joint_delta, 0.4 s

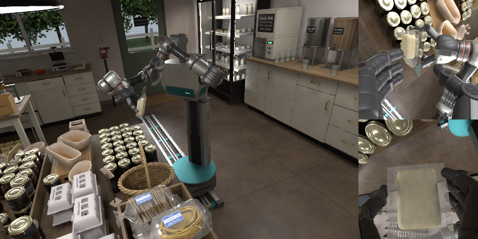R joints 79 21 -59 73 -76 98 21, 555 -17 307, -25 52 -82, -84 -53 -8, 89, tips 0 -56 144, 23 44 146, 0 51 147, -23 51 147. L joints 106 29 -61 105 -91 95 21, 489 43 467, 48 -35 -80, 40 -73 55, 47, tips 0 34 145, 23 -31 146, 0 -31 146, -23 -31 146. Torso joints 678. Base. Camera 1441 956 830, -72 -54 -44, -57 82 -8

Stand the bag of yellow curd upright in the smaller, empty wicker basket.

R500500500501501500501485t500510501i500490500m500496500r500496500 L472482471485462478477484t500491500i500508500m500508500r500508500 B500500500
